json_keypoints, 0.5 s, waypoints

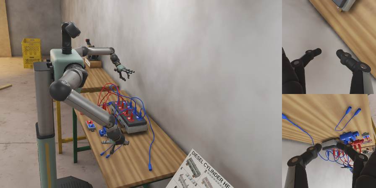R 282 -476 180, 40 56 -73, -80 60 1, 34, tips 0 -26 144, 23 102 129, 0 25 146, -23 103 129. L 674 418 269, 38 -57 -73, -37 63 -68, 34, tips 0 27 144, 23 -103 129, 0 -25 146, -23 -103 129. Base. Camera -190 -1623 1026, 42 82 -38, 90 -42 9
{"right": {"points": [234.2, -542.7, 267.8, 304.0, -492.1, 180.1, 260.7, -459.9, 180.8], "thumb": [0.0, -26.4, 144.4], "index": [23.0, 102.5, 128.9], "middle": [0.0, 25.3, 146.3], "ring": [-23.0, 103.1, 128.6]}, "left": {"points": [627.8, 486.1, 356.3, 663.8, 435.2, 250.2, 684.2, 401.2, 287.4], "thumb": [0.0, 26.6, 144.4], "index": [23.0, -102.9, 128.9], "middle": [0.0, -25.4, 146.3], "ring": [-23.0, -102.9, 128.9]}, "base": [0.0, 0.0, 0.000]}

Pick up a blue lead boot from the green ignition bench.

{"right": {"points": [234.1, -542.9, 267.7, 303.9, -492.2, 180.0, 260.6, -459.9, 180.8], "index": [23.0, 102.6, 128.8], "middle": [0.0, 25.2, 147.0], "ring": [-23.0, 103.6, 128.9]}, "left": {"points": [603.2, 512.7, 323.9, 641.5, 463.9, 217.7, 683.8, 455.7, 250.5], "thumb": [0.0, 26.4, 144.4], "index": [23.0, -103.0, 129.2], "middle": [0.0, -25.4, 146.2], "ring": [-23.0, -103.0, 129.2]}, "base": [0.0, -0.1, 0.000]}
